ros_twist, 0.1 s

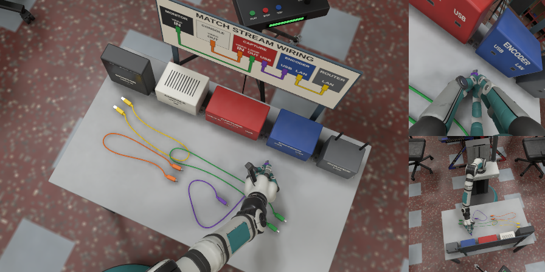R 753 -227 36, 78 4 -63, -14 -96 -24, 4, tips 0 -9 149, 9 0 151, -2 4 148, -10 13 148, -12 -5 147. Base. Camera 388 -180 1403, 27 13 -95, 43 -91 0

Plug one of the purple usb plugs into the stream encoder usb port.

twist: {linear: {x: 0.000, y: 0.000, z: 0.000}, angular: {x: 0.00, y: 0.00, z: 0.00}}
gripper: {position: 0.012}
thumb: {thumb_x: 0.000, thumb_y: -0.025, thumb_z: 0.000}
index: {index_x: 0.017, index_y: -0.008, index_z: -0.005}
middle: {middle_x: 0.017, middle_y: 0.018, middle_z: -0.004}
ring: {ring_x: -0.011, ring_y: 0.016, ring_z: 0.000}
little: {little_x: -0.024, little_y: -0.009, little_z: 0.001}
cmd_vel: {linear: {x: 0.000, y: 0.000}, angular: {z: 0.00}}
